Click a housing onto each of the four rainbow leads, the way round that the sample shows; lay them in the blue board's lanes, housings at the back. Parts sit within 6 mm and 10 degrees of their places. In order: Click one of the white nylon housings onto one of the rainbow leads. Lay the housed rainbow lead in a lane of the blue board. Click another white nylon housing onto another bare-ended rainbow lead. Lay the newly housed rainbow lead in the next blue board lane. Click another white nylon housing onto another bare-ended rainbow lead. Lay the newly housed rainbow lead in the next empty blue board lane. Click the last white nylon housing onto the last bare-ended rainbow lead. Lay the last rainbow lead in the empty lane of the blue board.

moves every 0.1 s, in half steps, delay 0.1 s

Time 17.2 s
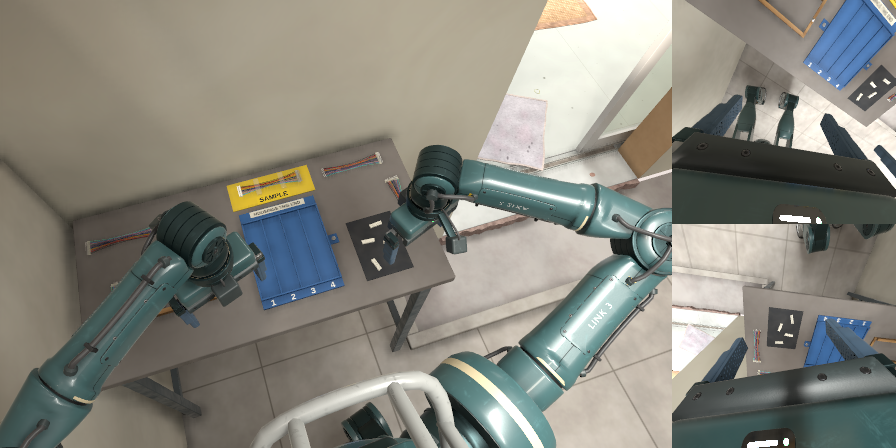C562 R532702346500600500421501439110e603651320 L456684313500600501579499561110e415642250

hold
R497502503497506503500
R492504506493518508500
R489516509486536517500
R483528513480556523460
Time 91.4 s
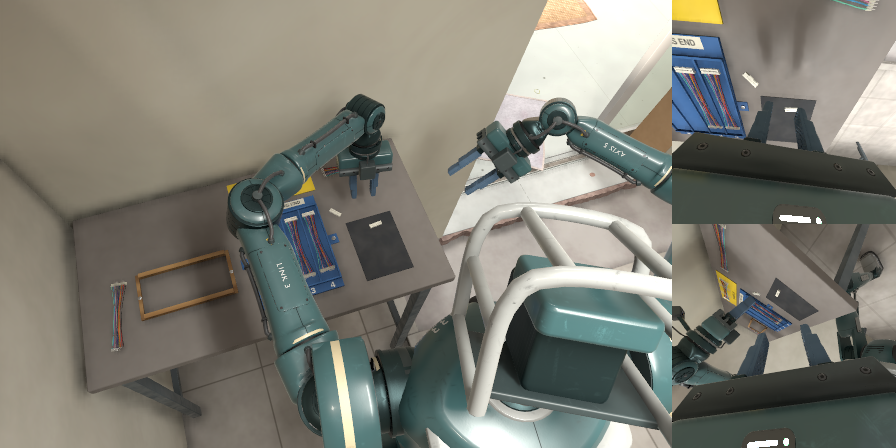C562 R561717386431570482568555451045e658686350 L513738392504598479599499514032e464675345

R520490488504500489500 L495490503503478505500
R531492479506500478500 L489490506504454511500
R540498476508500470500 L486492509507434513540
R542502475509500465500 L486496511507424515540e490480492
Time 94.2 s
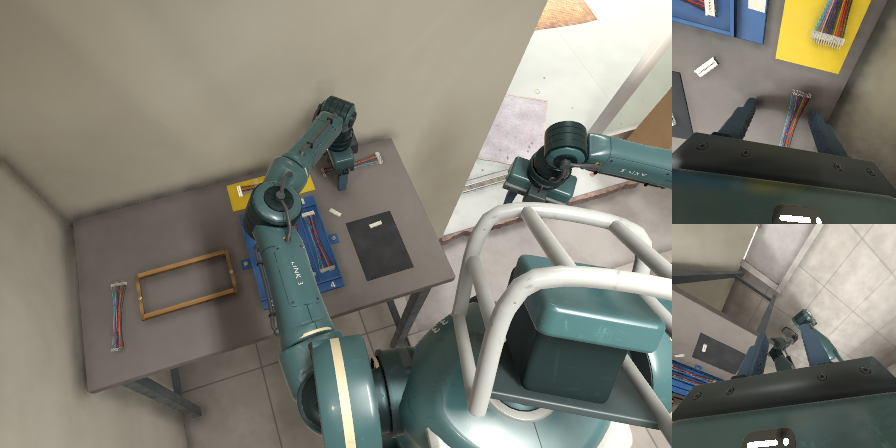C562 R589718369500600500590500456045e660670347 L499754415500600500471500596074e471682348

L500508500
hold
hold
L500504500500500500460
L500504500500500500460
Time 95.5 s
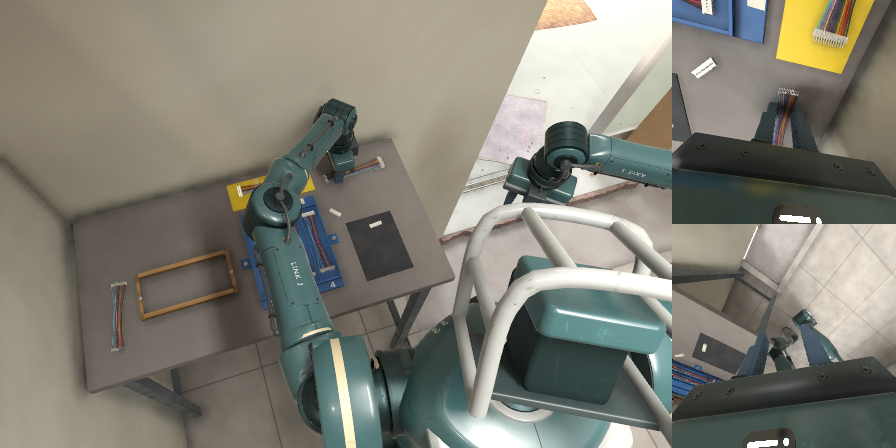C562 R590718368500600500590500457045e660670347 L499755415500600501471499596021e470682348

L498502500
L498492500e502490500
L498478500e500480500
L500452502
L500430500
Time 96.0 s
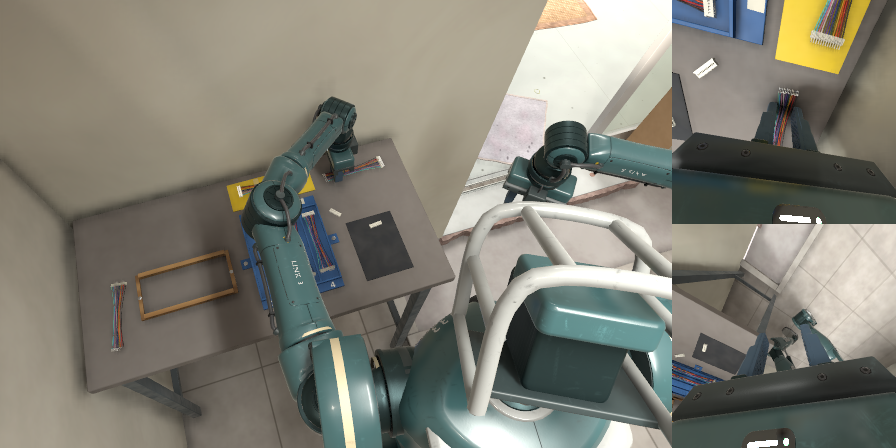C562 R589718369500600500590500456045e660670346 L499752415500600500471499596021e470679348

L500412502
L502410500
L502428500
L500454500
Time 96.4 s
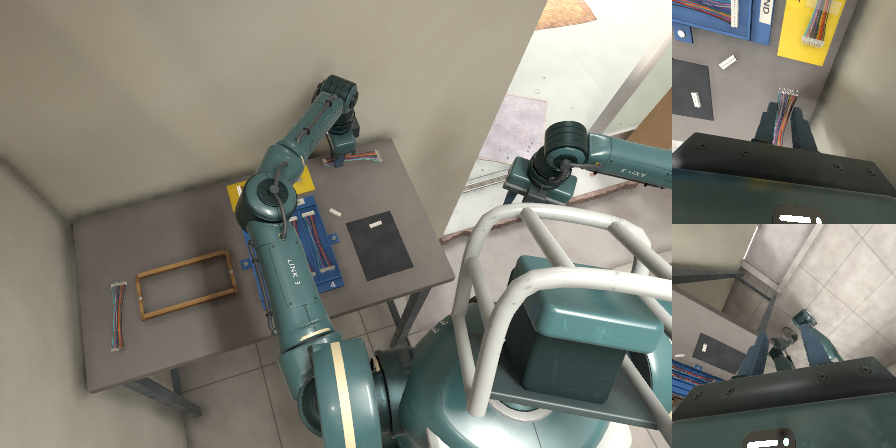C562 R589718369500600500590500456045e660670346 L499734415500600501471499596021e469671346

L498480500498498500500
L500494500
L502500500500500500500
hold
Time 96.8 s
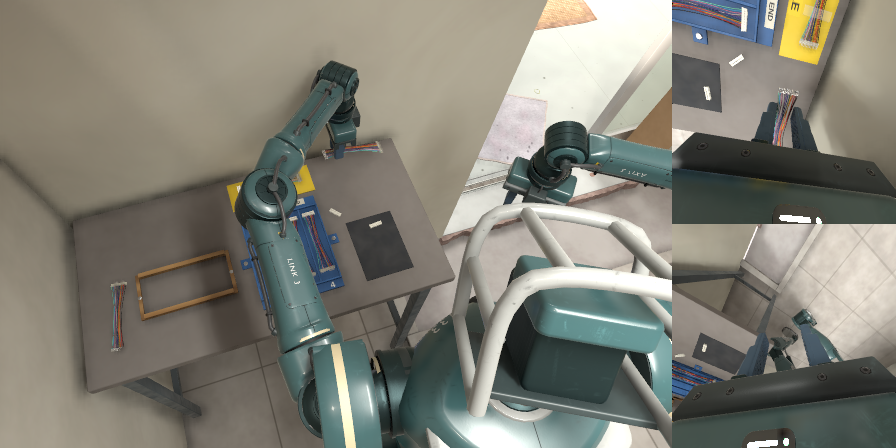C562 R589718369500600500590500457045e660670347 L499730415500600500471500596021e469670346

hold
R484496503502498502500 L491492484e480482490
R465494507507492503500 L480484461
R437498511520482506500 L461476430
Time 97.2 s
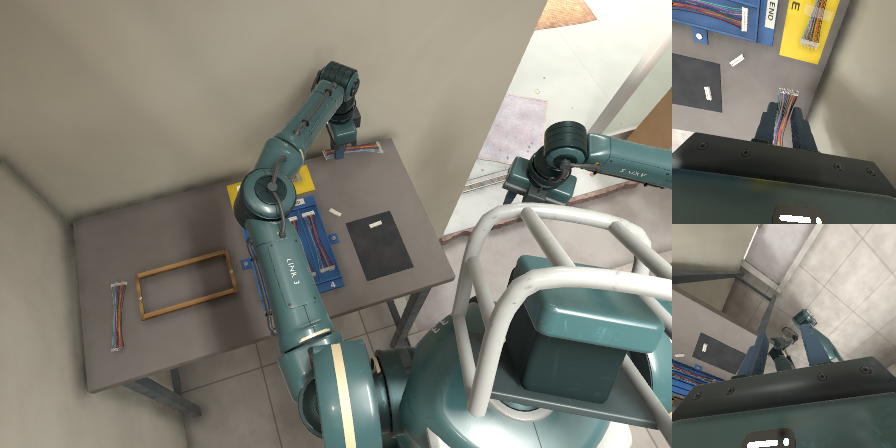C562 R589718369499600500590501457045e660670347 L499730414500600500471500596021e468668346

R413506516530472508494 L448478406
R400512518539466510500e444488538 L441478392
R396516519545462509500e439492539 L440482388e403476416
R398520519546462507500e433500540 L440484386e412484410
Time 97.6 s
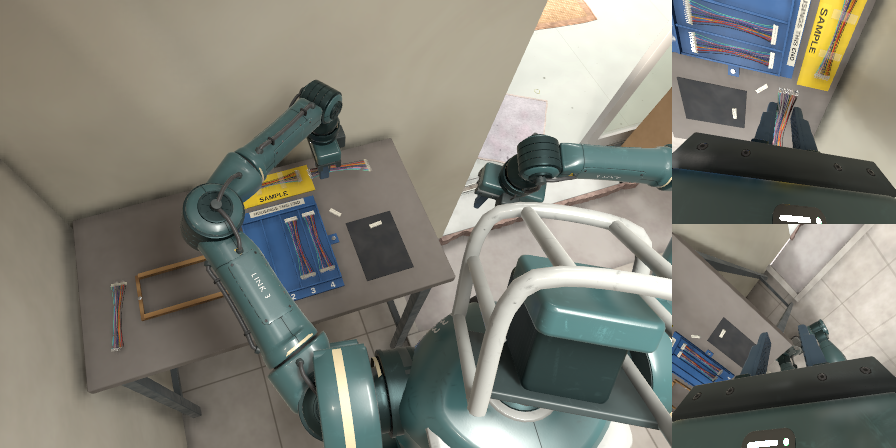C562 R569719373491597523597514479039e647668356 L487725393500600501471499596021e444661328

R398522519548464505500e424506540 L440484386e420494406
R398526521549464502500e414508538 L440486386496500499500e424506399
R396528521551466498500 L438486386e431514394
R396534521552468495500 L440486388
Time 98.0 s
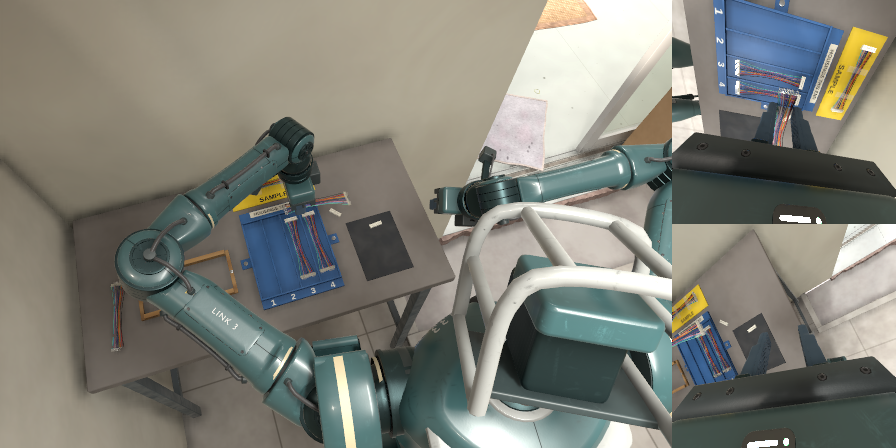C562 R548724377480584551598517511039e629669364 L475721370500600501471499596021e428661307

R396540519550470494500 L440486388
R404544518546476495500 L443488393
R414550518540482494500e395534507 L448490405
R439546512524490495500 L464492434
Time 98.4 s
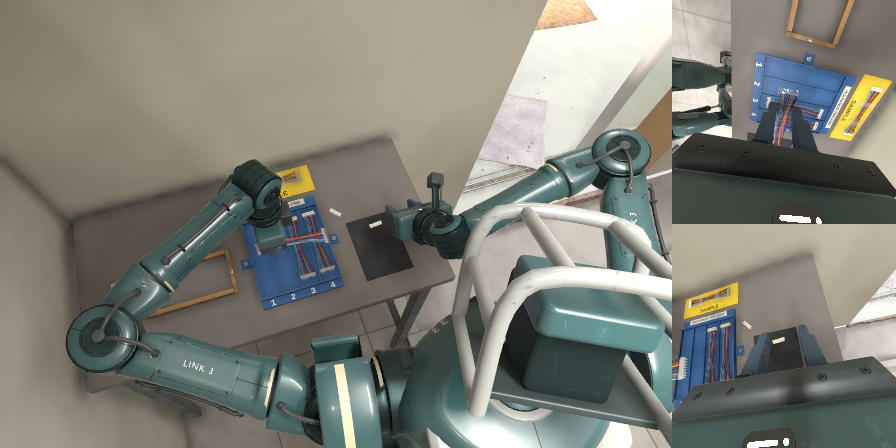C562 R527733380471564571594504534039e606676368 L464719347500600501471499596021e419670283

R469538508510496498500 L481496465
R491522506 L493498487
hold
hold
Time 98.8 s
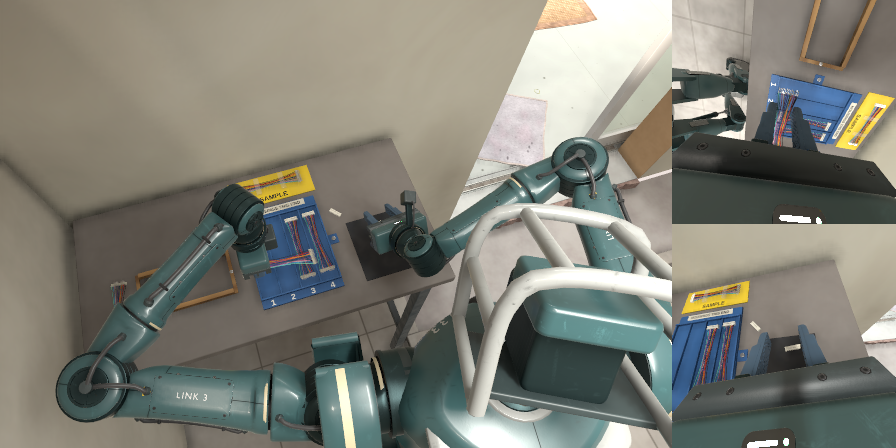C562 R521739382470559575593500537039e601679368 L460718340500600500471500596021e418674278

hold
R502514502
R503528504
R503544505
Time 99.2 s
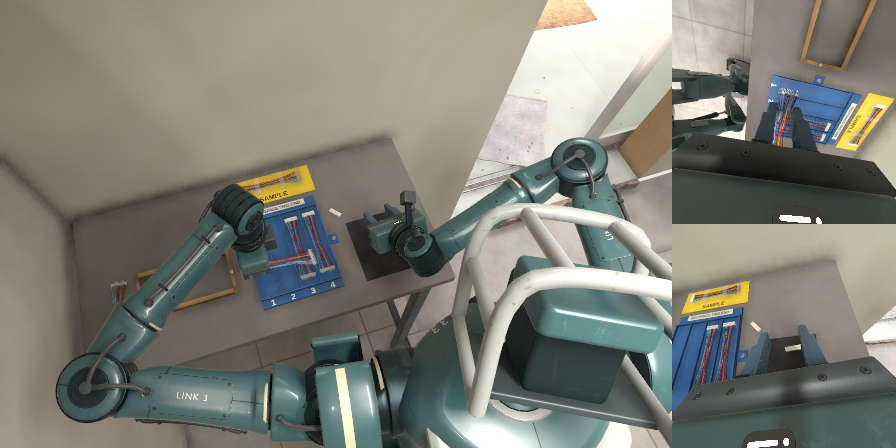C562 R521741382470559575593500537039e601681368 L460718340500600500471500596021e418673278

R504552507
R503548505e496528499
R502536502e496518499
R500522500e496512499
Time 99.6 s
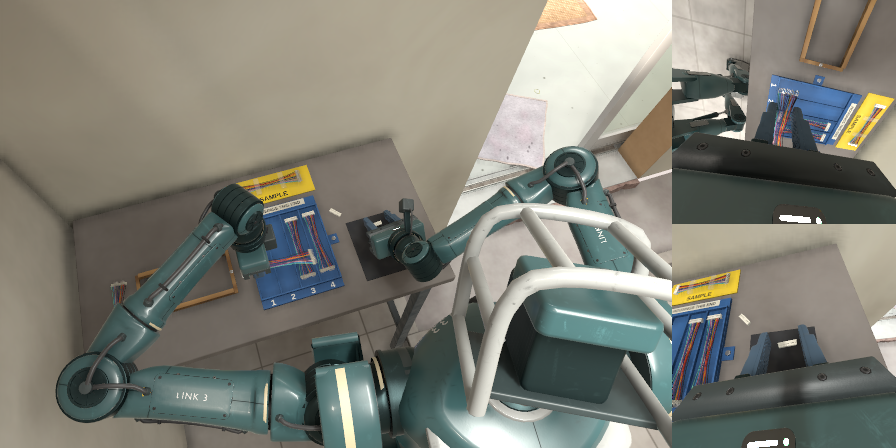C562 R522750383470559575593500537039e600686368 L460718340500600500471500596021e418673278

R500514500e500508500
R500506500e500502500
R500504500
R500502500
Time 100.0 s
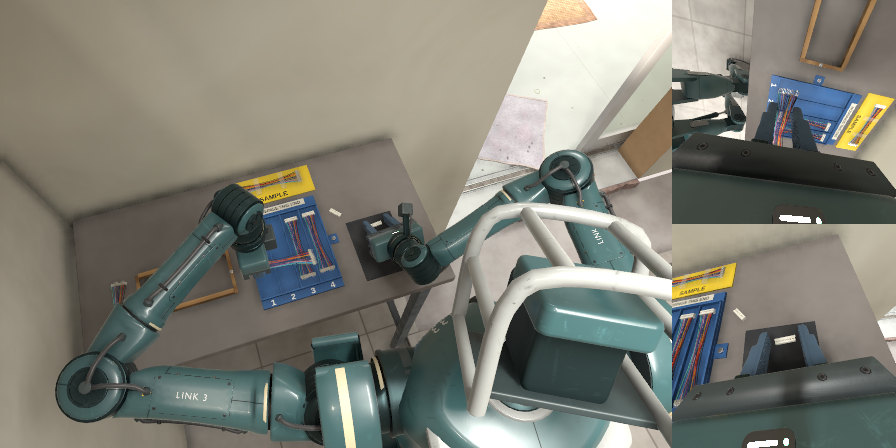C562 R522753383470559575593500537039e600688367 L460718340500600500471500596021e418673278

hold
hold
R500500500
R500502500500500500460
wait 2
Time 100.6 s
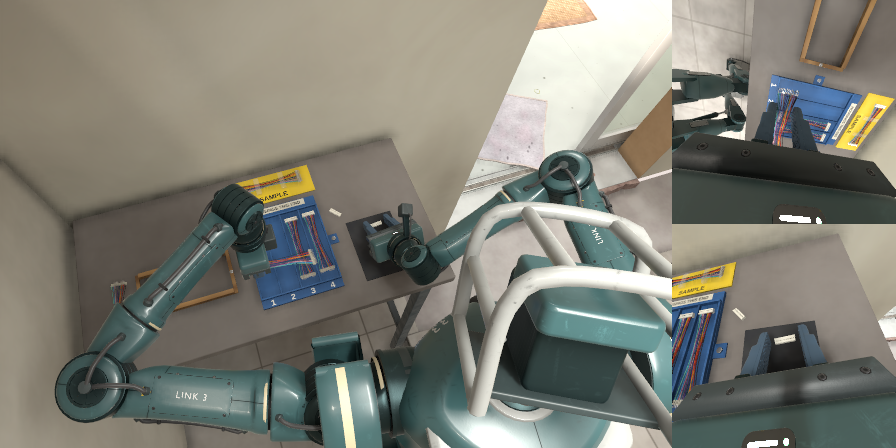C562 R522754383470559575593500537033e600688367 L460718340500600500471500596021e418673278

hold
R500498500
R500488500
R502474500500498500500 L502498502
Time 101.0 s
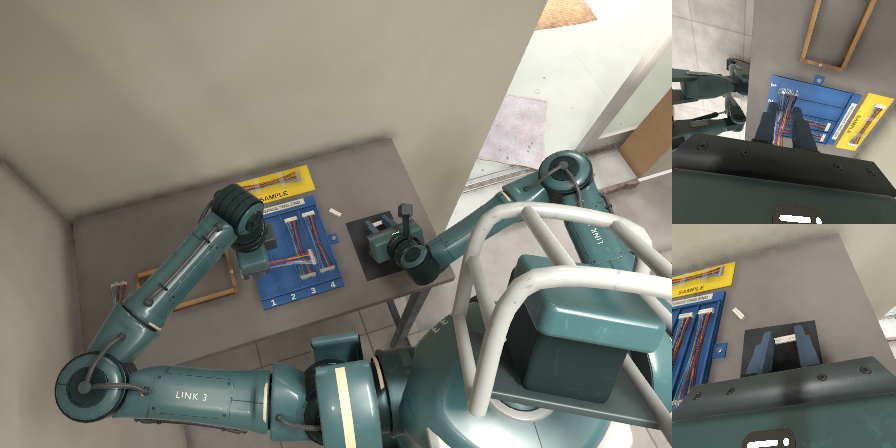C562 R522754383470559575593500537029e600688367 L460718340500600500471500596021e418673278

R506450501500496498500 L511494504502506498500
R511430502494490493500e529436500 L524490509501518496500
R517424505486476480500 L542490518500544492500
R524432505480462471500 L558494525502568489500
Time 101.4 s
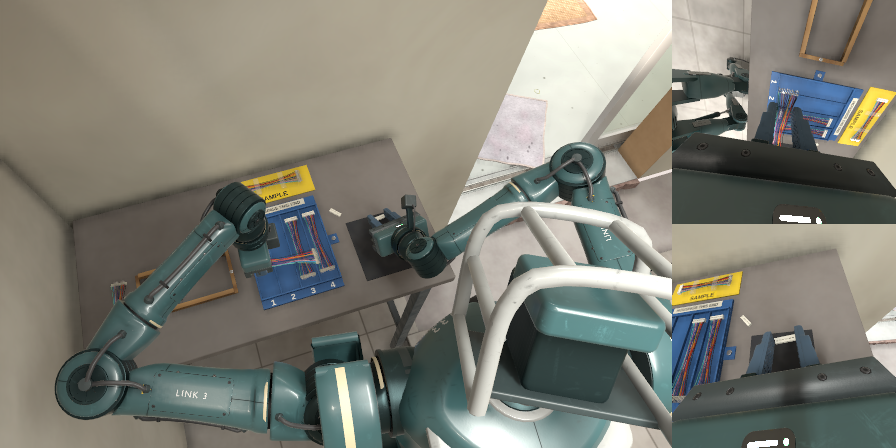C562 R523744383469561573591498540029e603680368 L462717341501600500476500597021e418672280

R525448503476452470500 L564500524503580487500
R523458501476448470500 L562502522507582484500
R521466502476446474500 L558504523509582484500e511484534
R519470502477446476500 L558504523511582483500e513484536
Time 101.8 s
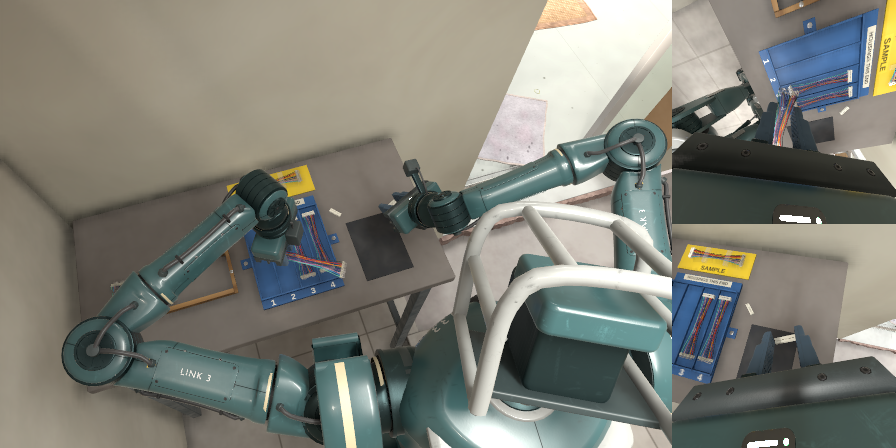C562 R528732384464578551573490568029e617663365 L475717346509600500530497595021e420668289

R518474500476444480500 L558504525513582485500
R518474498476442484500 L560506524513582485500
R518480496477440488500 L560508524515582485500
R518484496478440492500 L560508522519580484500
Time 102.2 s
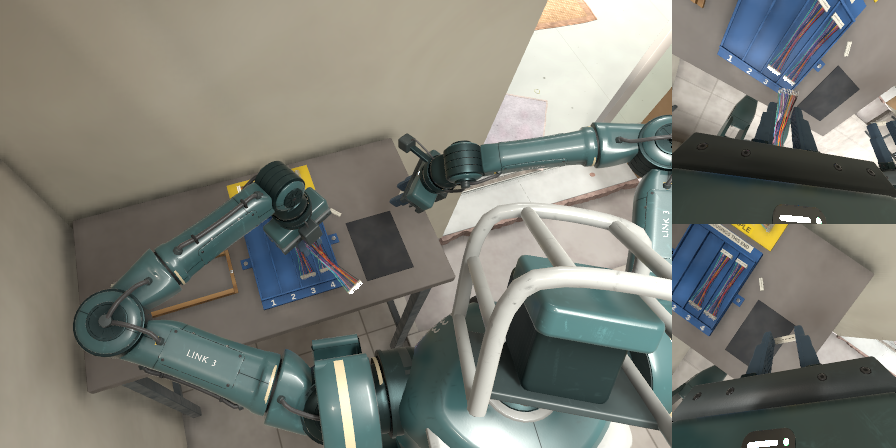C562 R531726385461590521540495592029e625659363 L487718351520598500577485562021e423665298

R518484496476440495500 L560510522521580483500e516502540
R516486497477440499500 L560510524523580485500e519500541
R515488495476440503500 L562510526525580485500
R515492493477440507500 L565512528527578484500
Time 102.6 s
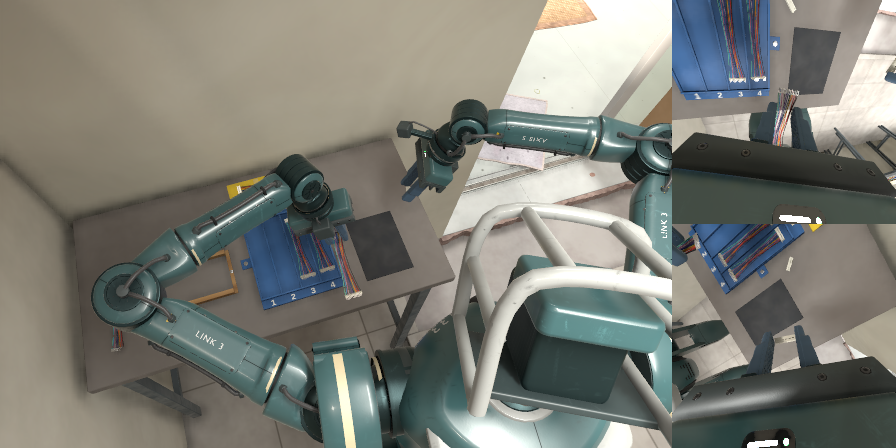C562 R535722384462592486493513599029e625668365 L501720357531595500595469498021e428666310

R512494489475440509500 L571516528529578484500
R509498486476442513500 L575518529529576484500
R504508479478450515500 L583522534530568486500e541514559
R499516474482460514500 L583526536526556489500
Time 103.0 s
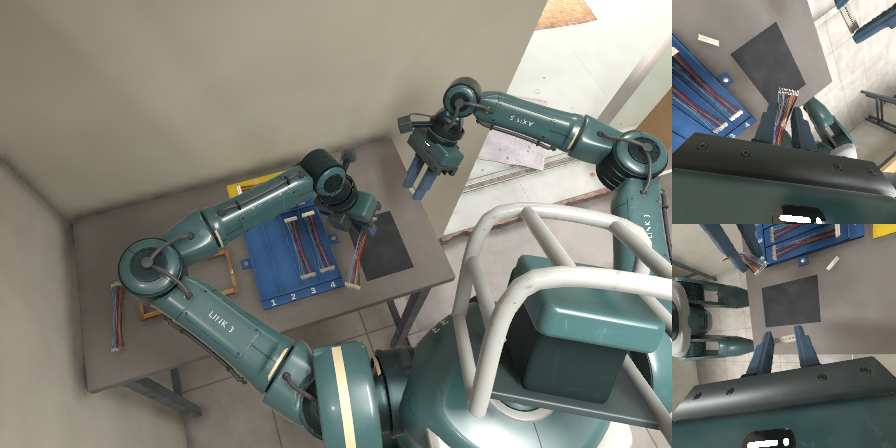C562 R538721382468585458457526586029e620675367 L515723362540592499578466448021e432670318

R492522471489476508500 L565526528517534492500
R489520476 L540520518
R491512486 L518510509
R497504495
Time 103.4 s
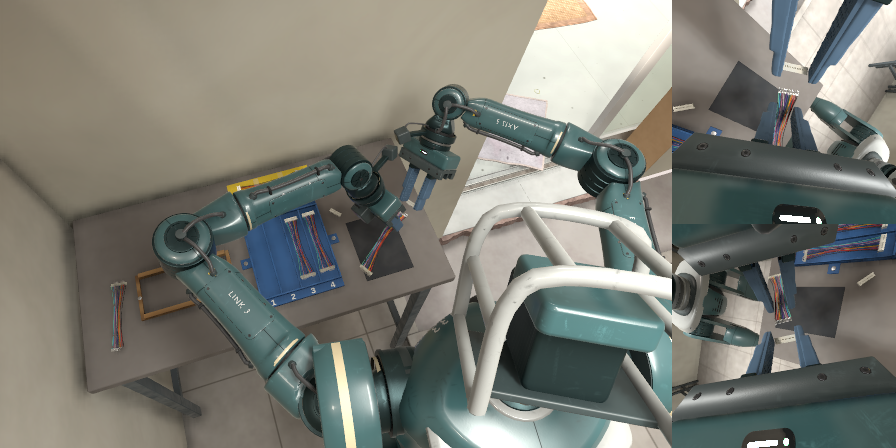C562 R536725376472579445440530574029e616681368 L529728369545590499559470425021e441673329

hold
hold
hold
R494500501493488497500
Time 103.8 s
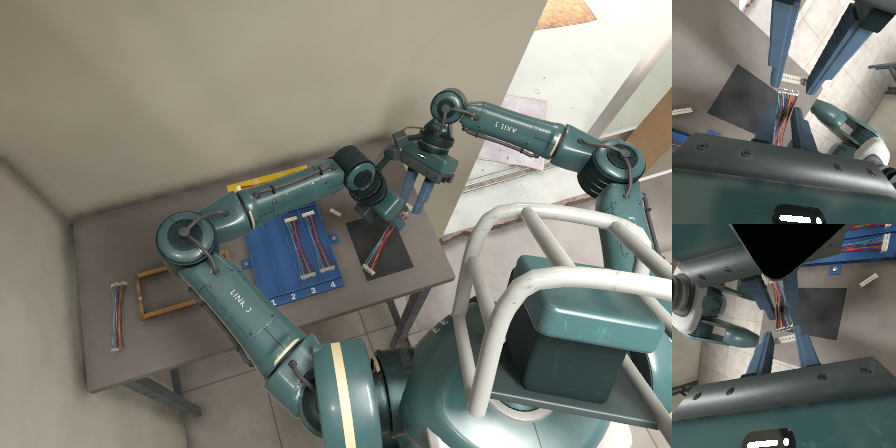C562 R536726376472579445440530574029e616681368 L529728369544590499560470426021e441673329

R490502500487478495500
R489502496489482496500
R493502495
R497502496
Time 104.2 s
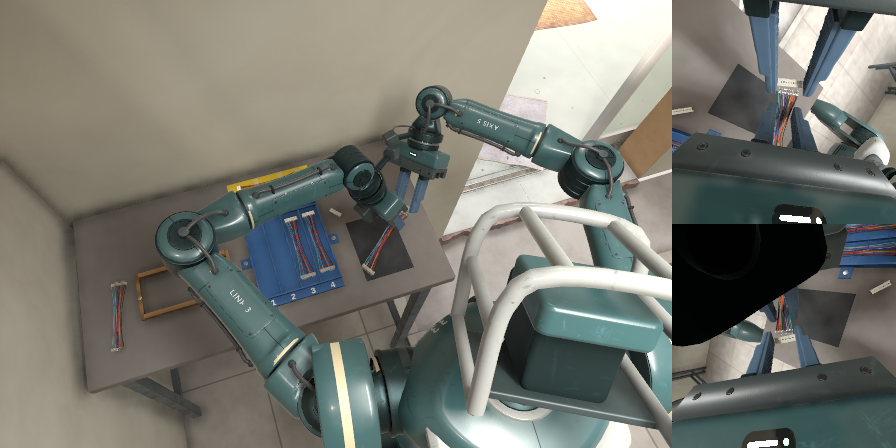C562 R534726375480576438433536565029e608682368 L529728369544590499560470426021e441673329

hold
hold
R500498500
R500498498502504500500
R501500496506508499500
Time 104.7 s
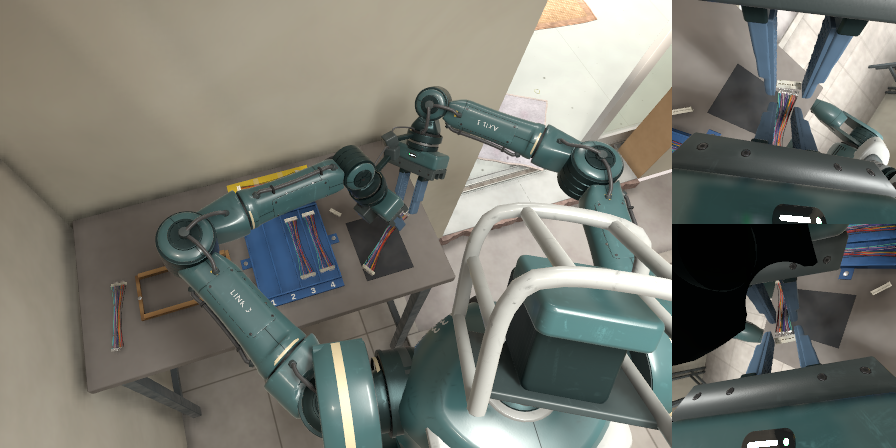C562 R534726375480576438433536566029e608682368 L529728369544590499560470426021e441673329

R499502496506510499500
R498502498504510499500
R498502500502506500500
hold
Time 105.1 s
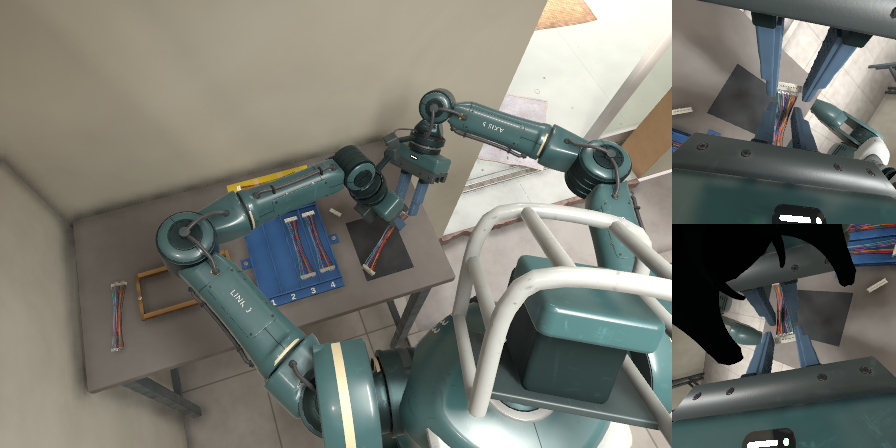C562 R534726374476578442438534571029e611681368 L529728369544590499560470426021e441673329

R500500500
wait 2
R497500496502500500500
R495502495504500499500
R493502493 L503496504502500500500
